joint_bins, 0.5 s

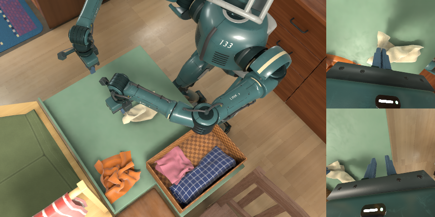R joints 108 45 -106 86 -77 88 40, 518 -257 112, 0 0 -100, 0 -100 0, 25. L joints 93 3 -91 67 94 -91 -26, 507 -38 78, -1 -1 -100, -100 0 1, 3. Torso joints 248. Base. Camera 734 437 1212, -28 -31 -91, -79 61 4

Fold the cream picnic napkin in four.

128 128 128 128 128 128 128 59 115 110 124 78 119 137 96 12 128 128 128 128
